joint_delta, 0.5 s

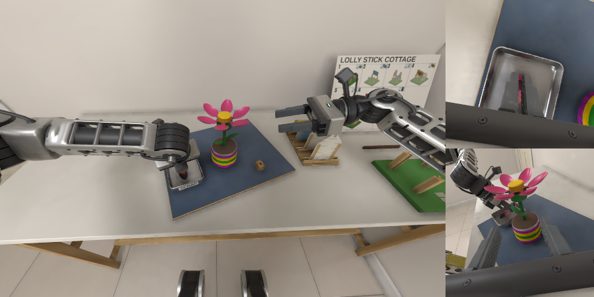R joints 45 61 -42 100 -43 60 -68, 455 -159 191, 12 96 -27, 99 -12 0, 57. L joints 81 36 -97 120 -130 94 -69, 435 141 40, 45 21 -87, 42 -91 0, 7. Torso joints 346. Base. Head 0 45. Camera 121 0 421, 70 0 -71, 0 -100 0

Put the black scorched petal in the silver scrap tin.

L498500498499497498501533 B500500500
